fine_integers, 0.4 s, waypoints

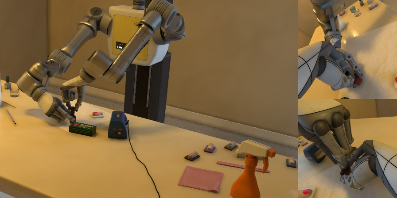R 733 101 21, -50 63 -59, 78 62 0, 6, tips 16 36 133, 18 68 135, 7 48 67, -11 46 60. L 731 101 64, 1 0 -100, -23 97 0, 2, tips 16 -37 134, 18 -61 135, 7 -48 69, -11 -46 61. Camera 1949 1024 637, -85 -41 -32, -46 88 8
73307,10052,2130,-9729,-20272,-4981,593,1625,3608,13332,1823,6812,13502,704,4831,6736,-1086,4620,5993,73088,10116,6439,-3678,31109,53,173,1630,-3674,13388,1772,-6136,13529,716,-4796,6855,-1101,-4590,6054

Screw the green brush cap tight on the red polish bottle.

73257,10158,1771,-9797,-20229,-4992,0,1928,6824,11927,2236,3454,11894,701,4833,6727,-1087,4600,6031,73171,10404,6239,7852,30433,71,0,1841,-6137,12476,2158,-3738,12517,711,-4868,6738,-1099,-4592,6020
